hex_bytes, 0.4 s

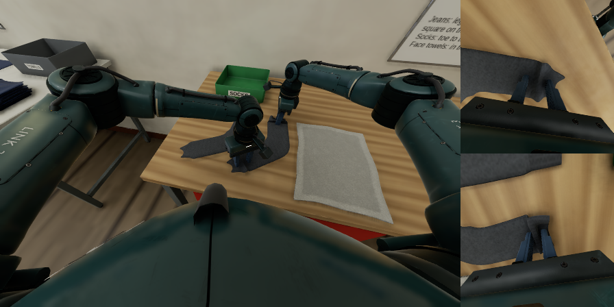R 211 440 529, -5 100 2, 22 -1 98, 18. L 44 441 310, 0 100 0, -93 0 -37, 35. Base. Head -5 52. Camera 1275, 0 79 62, 100 0 0

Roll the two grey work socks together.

8007B18008077FC7FFF438047B67F97FF803818DB9800800800800800
